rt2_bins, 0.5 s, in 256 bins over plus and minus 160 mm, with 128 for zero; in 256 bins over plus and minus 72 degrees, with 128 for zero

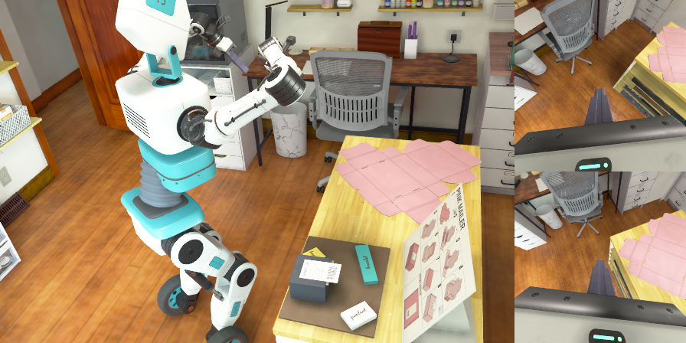R 473 -162 1068, 52 17 -83, 9 -99 -15, 0. L 473 163 1068, 52 -18 -83, -10 -98 15, 0. Base. Camera -527 -1383 1846, 44 69 -57, 79 -60 -11

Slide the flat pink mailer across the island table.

0 128 128 128 128 128 128 255 128 128 128 128 128 128 254 200 128 128
